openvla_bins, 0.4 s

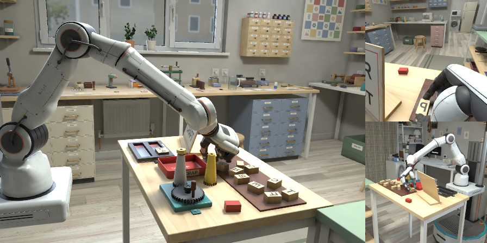R 113 124 1183, -22 66 72, 94 -4 33, 19, tips 21 38 176, 22 95 177, 9 62 100, -14 57 89, -30 57 80. Camera 435, 3 -97 -24

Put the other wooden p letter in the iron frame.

128 121 127 128 128 128 8 128 128 128 128 128 128 128 128 124 128 129 124 127 129 125
